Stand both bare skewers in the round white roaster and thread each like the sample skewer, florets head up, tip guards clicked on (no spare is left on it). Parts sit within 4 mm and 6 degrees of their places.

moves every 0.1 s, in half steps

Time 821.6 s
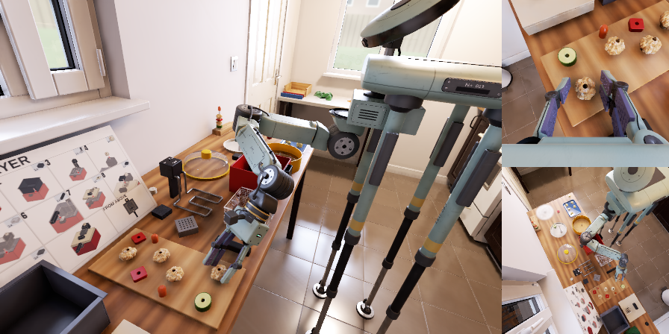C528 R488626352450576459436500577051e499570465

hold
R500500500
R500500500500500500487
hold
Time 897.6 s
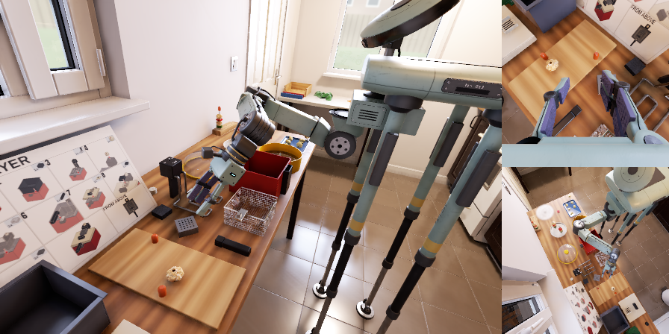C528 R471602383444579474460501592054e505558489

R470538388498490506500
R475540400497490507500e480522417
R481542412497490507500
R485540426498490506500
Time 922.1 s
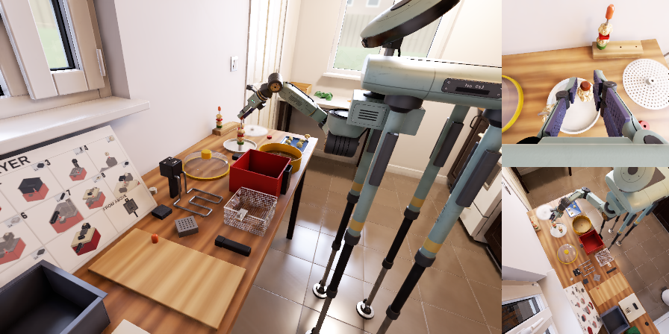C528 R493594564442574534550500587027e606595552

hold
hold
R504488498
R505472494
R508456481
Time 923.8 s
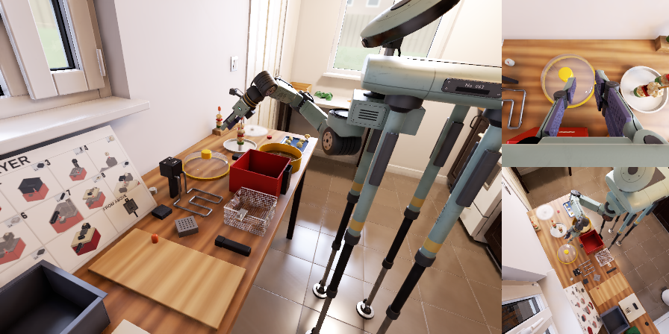C528 R477588496442577525538500592032e562570550

R461516376498490499500e393464452
R461516376500492497500e392464443
R463516377498492496500e395472436
R463516377497490497500e401480428
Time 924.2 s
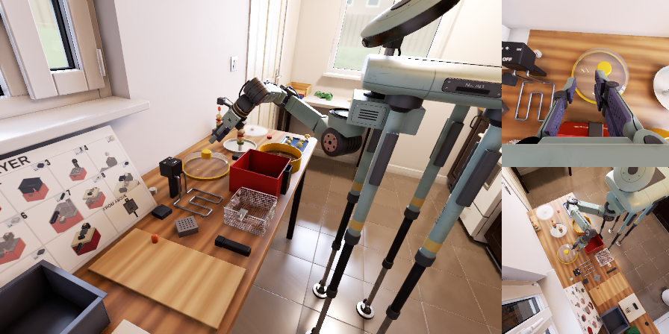C528 R469592468442579521532499595032e538563537

R462516382498490499500e410486424
R462516379498490499500e413490417
R463518377498490499500e420494412
R463520377498490499500e426498407
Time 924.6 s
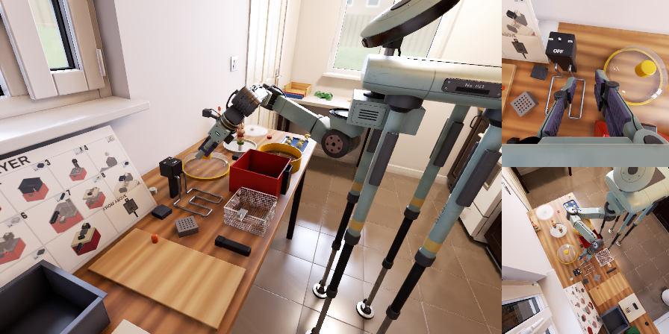C528 R461595442442580516526499597032e519560518

R462520382497492497500e436500404
R462522382497492497500e443504402
R462524382498492499500e450508400
R464528383498492499500e457514398
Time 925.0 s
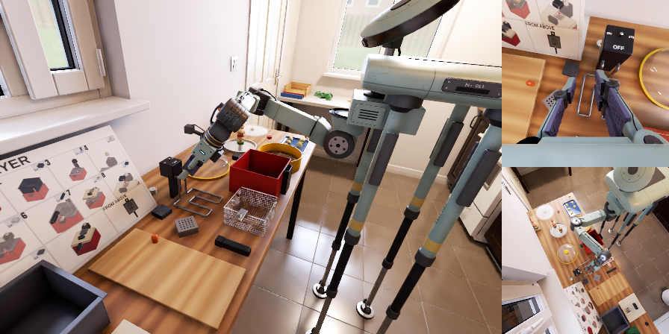C528 R453600415443581513521499598032e506560495

R464534383498492499500e464520399
R466538393498490499500e473520406
R468540402498490499500
R473542416498492499500
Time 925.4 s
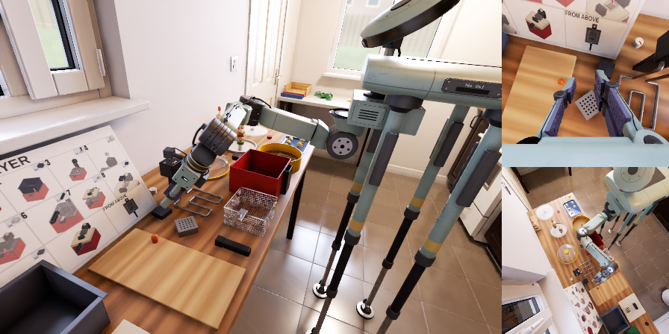C528 R447608391444583509515499599032e500565473

R477540430497494500500
R485532452497494500500
R490520471
R491512485
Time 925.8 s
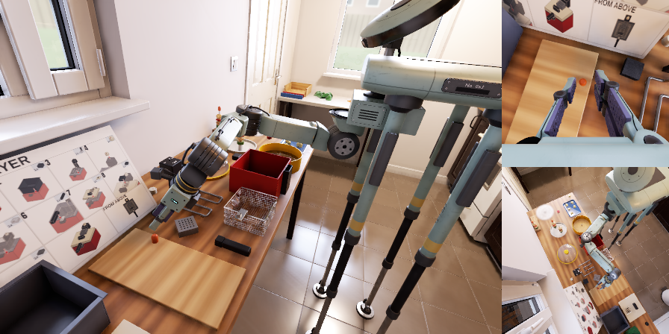C528 R443615379444583506511500599032e499569462

R496508492
R498504496
hold
hold
hold
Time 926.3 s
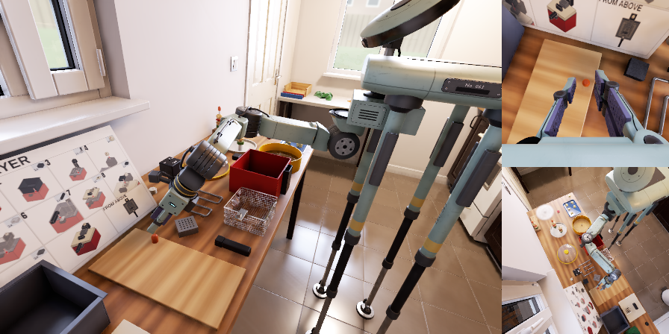C528 R443616377444583506511500599032e499570461

hold
R497508500500500500497
R493518502
R489532501
R486542501e499514502
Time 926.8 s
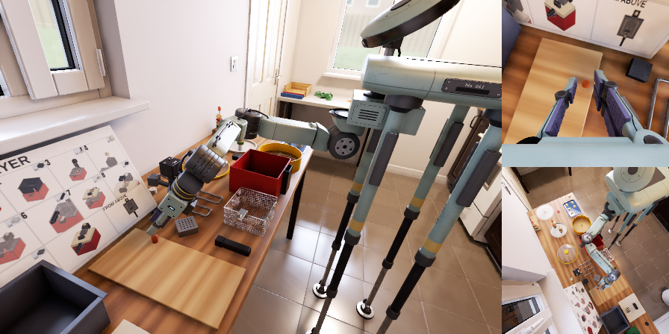C528 R442619378444583506511500599029e499572461

R487542503
R490530502
R494518501
R498510499
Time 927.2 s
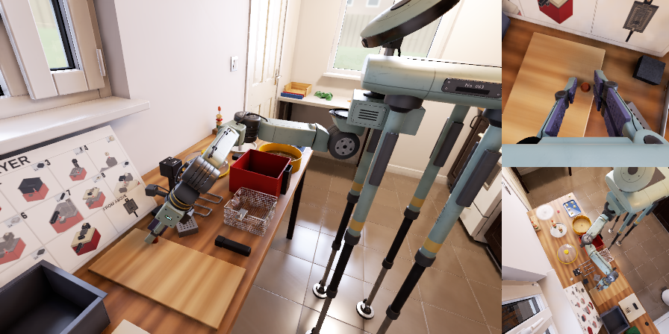C528 R439627378444583506511500599029e498575461

R500506500
hold
hold
R500500500500500500471
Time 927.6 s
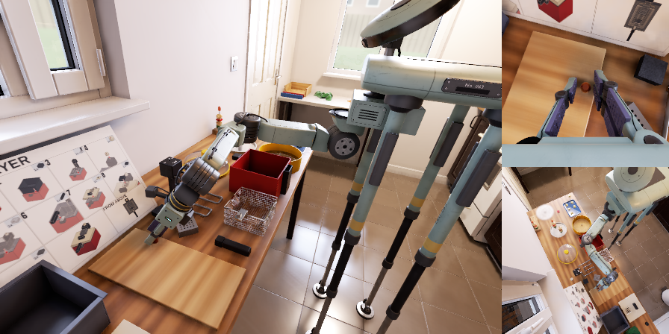C528 R439627378444583506511500599029e498575461

hold
hold
hold
hold
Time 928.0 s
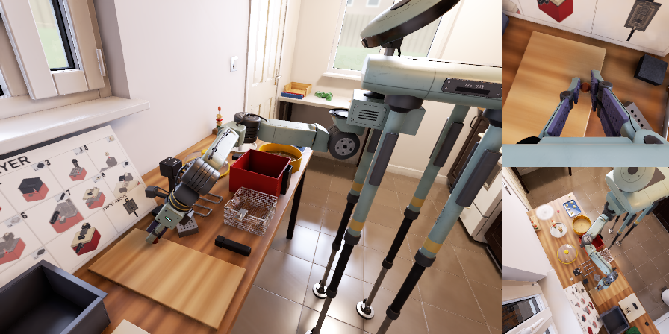C528 R439627378444583506511500599017e498575461

hold
hold
hold
hold
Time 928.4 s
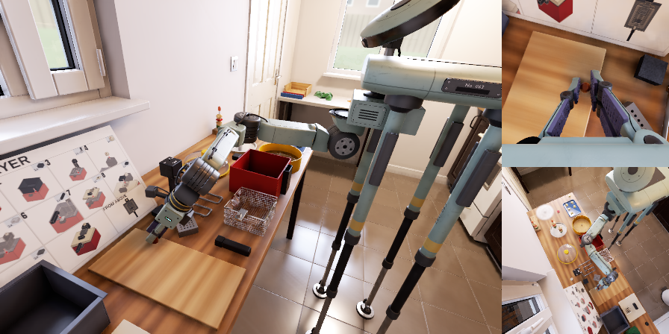C528 R439627378444583506511500599017e498575461

hold
R502486501
R502470504
R506446512500502500500
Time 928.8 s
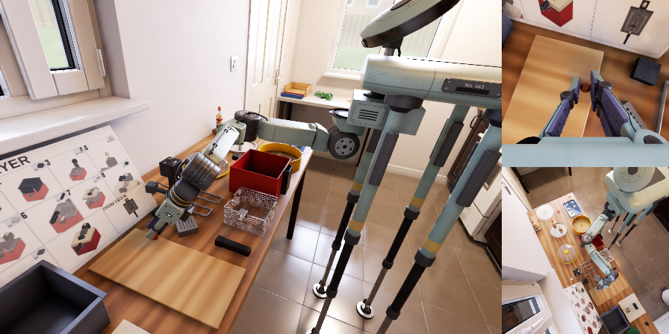C528 R440623379444583506511500599017e498574462

R508424525500506500500
R516412544501508498500e508454532
R522416562501508498500e513448554
R531430582500506500500
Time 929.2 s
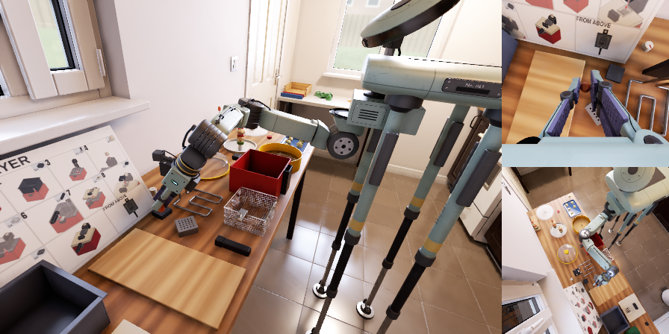C528 R444605390444583508516501599017e500565469

R537446600500508500500
R541462611501508498500
R544470618501508498500e534482607
R545478616501508498500e541486605
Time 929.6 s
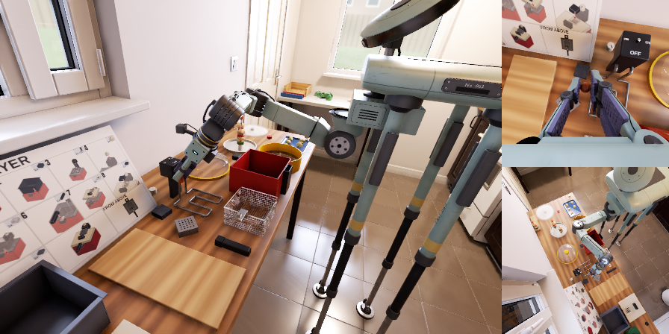C528 R451597411444582511520501598017e505560491

R545480619501508498500e548492606
R544482618500506497500e553498600
R545482619500508497500e562502599
R547484620501508498500e570504595
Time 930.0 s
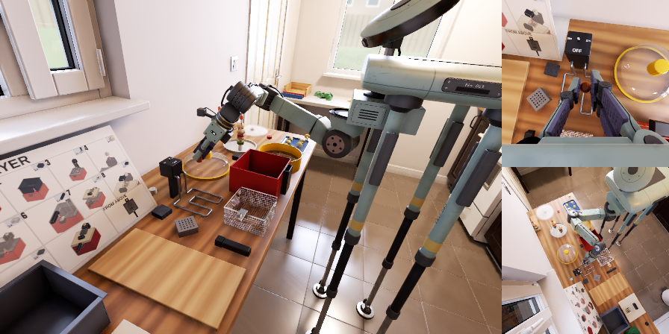C528 R462592440445583513526501597017e517559514

R545486622501508498500e591480594
R545488619501508498500e600476589
R545488619501508498500e598500582
R544490618501508498500e594522574
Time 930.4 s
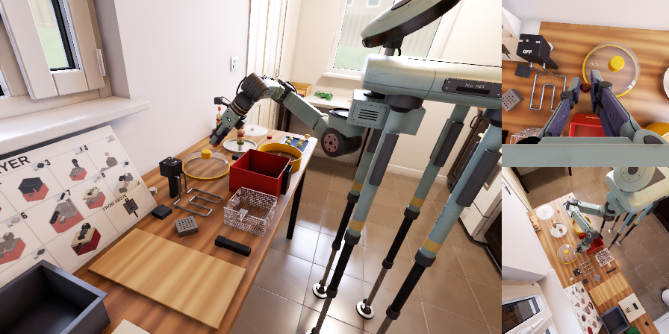C528 R472589466446583517531501595017e537557534

R544494621501508498500e601530569
R547494623500508500500e610536564
R547496620498508499500e609540553
R544498618501508498500e607542543
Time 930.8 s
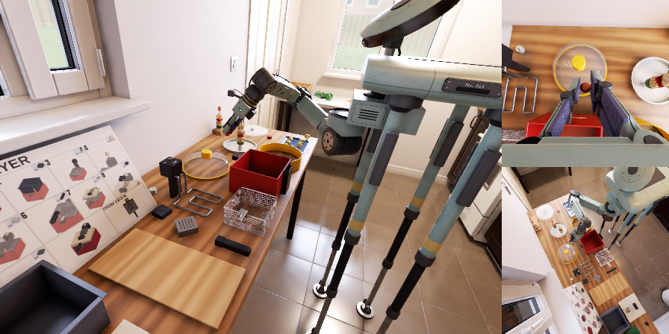C528 R480588489447583519535501594017e560565548

R544498621501506498500e607546533
R542498616500506500500e605544523
R540498612500506500500e597540514
R537498610e587538506
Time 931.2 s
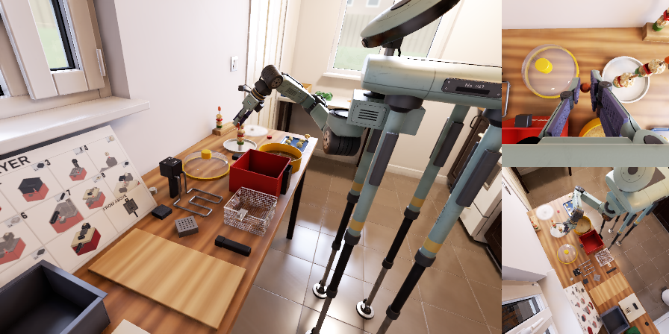C528 R490587517448583521539501592017e583575554

R535498603
R531500592
R527500578
R519500556
